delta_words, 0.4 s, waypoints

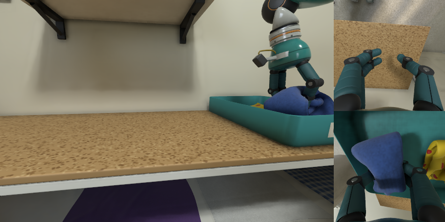R 310 51 358, 18 97 -15, -13 18 98, 17, tips 0 -22 145, 12 12 146, -12 12 146. L -433 -18 205, 0 100 -1, -99 0 -15, 34, tips 0 26 145, 12 -25 146, -12 -25 147. Base. Camera 897, 0 19 98, 100 0 0

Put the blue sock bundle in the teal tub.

R left 2 down 30 away 10 tipaway 1 close 1t500501500i500499500m500499499 L right 0 open 1t500500500i500500500m500500500 B500500500
